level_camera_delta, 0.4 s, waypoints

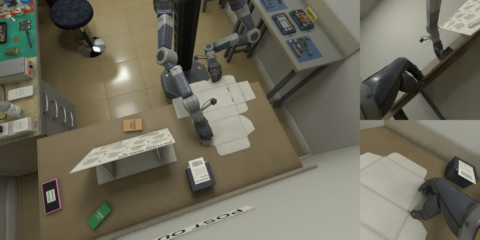R 185 958 303, 24 96 17, 39 7 -92, 60, tips 15 9 125, 21 84 126, 4 84 125, -13 84 122, -28 87 109. L 246 975 635, 18 50 -85, 6 86 51, 0, tips 16 -40 123, 20 -55 125, 5 -54 125, -13 -48 122, -28 -51 109. Base. Camera 983, 3 94 35, 100 -3 0

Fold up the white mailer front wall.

R489502527515496505501t500499500i500500500m500500500r498505500l500500500 L491498527502500500501t502471485i500522490m500514492r501504498l501500500
